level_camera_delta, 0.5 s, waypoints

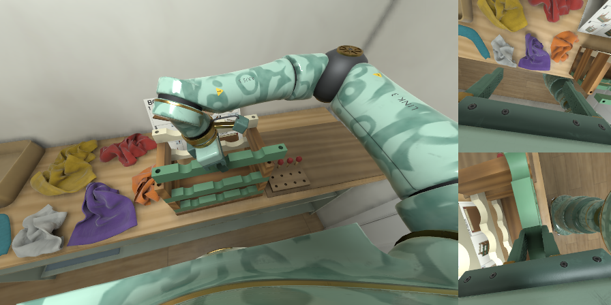R -18 350 231, 29 95 7, 23 1 -97, 26. L -529 177 241, 0 100 0, 98 0 20, 110. Base. Camera 647, 0 80 61, 100 0 0

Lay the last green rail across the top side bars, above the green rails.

R482516495500500501474 L500500500 B500500500
